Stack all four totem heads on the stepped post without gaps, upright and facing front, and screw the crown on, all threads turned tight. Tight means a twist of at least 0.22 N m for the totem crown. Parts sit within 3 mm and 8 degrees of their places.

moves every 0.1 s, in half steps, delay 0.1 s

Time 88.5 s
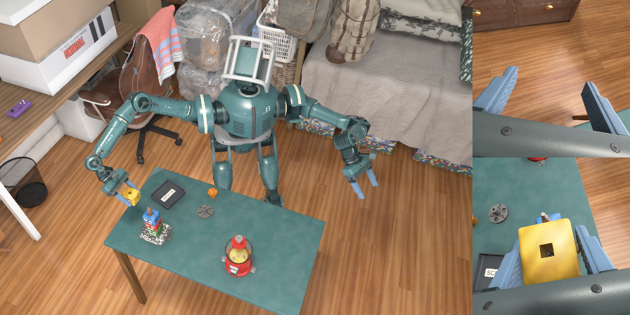C549 R395827477565571473462500407056e399761550 L625799467548570448427499432077e631798551

R504500499
R514502494e509492494
R531504492
R554508486503500500500
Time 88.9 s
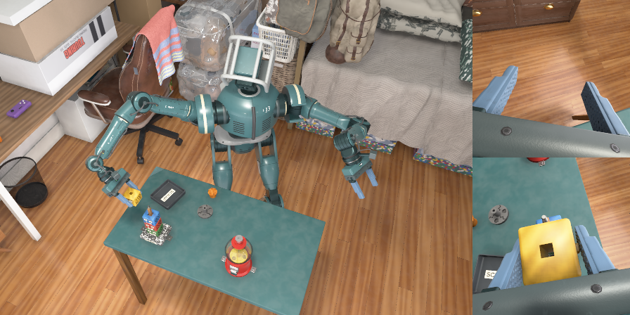C549 R397827477565571473462500407056e400760550 L625798467548570447427499432077e631798551

R568508481504500501500
R560508483
R544506488e517488489
R525506495501500499500
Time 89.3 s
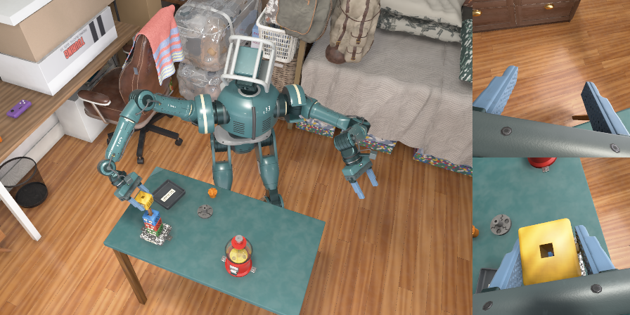C549 R409829473564572475462501407056e403756548 L625799467548570448427499432077e631798551

R514508497
R506514500
R501522499
R499528499
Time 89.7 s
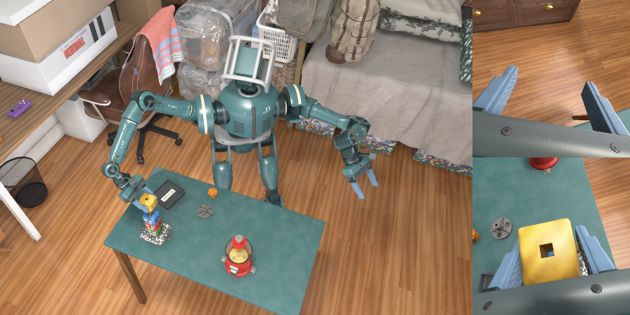C549 R412831473565572475462502407056e405756547 L625799467548570447427499432077e631798551

R499532501
R500534500
R500538500
R501546504e492520486
